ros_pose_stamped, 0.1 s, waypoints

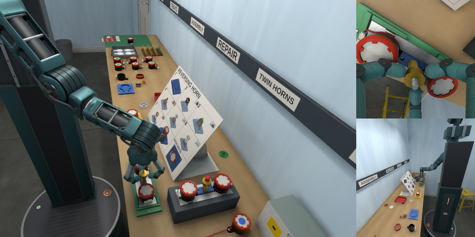R 328 357 54, 7 1 -100, 100 3 7, 32, tips 0 -25 136, 21 12 136, -21 12 136. Base. Camera 811 277 685, -74 29 -60, 30 95 8
pose: {position: {x: 0.3277, y: 0.3567, z: 0.0537}, orientation: {x: 0.696, y: 0.717, z: 0.028, w: 0.024}}
gripper: {position: 0.0322}
thumb: {thumb_x: 0.0000, thumb_y: -0.0247, thumb_z: 0.1363}
index: {index_x: 0.0210, index_y: 0.0121, index_z: 0.1362}
middle: {middle_x: -0.0210, middle_y: 0.0122, middle_z: 0.1358}
base: {forward: 0.0000, left: 0.0000, turn_left: 0.000}

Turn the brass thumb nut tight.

pose: {position: {x: 0.3269, y: 0.3574, z: 0.0539}, orientation: {x: 0.315, y: 0.948, z: 0.035, w: 0.013}}
gripper: {position: 0.0324}
thumb: {thumb_x: 0.0000, thumb_y: -0.0245, thumb_z: 0.1363}
index: {index_x: 0.0207, index_y: 0.0120, index_z: 0.1362}
middle: {middle_x: -0.0211, middle_y: 0.0122, middle_z: 0.1368}
base: {forward: 0.0005, left: 0.0000, turn_left: -0.001}
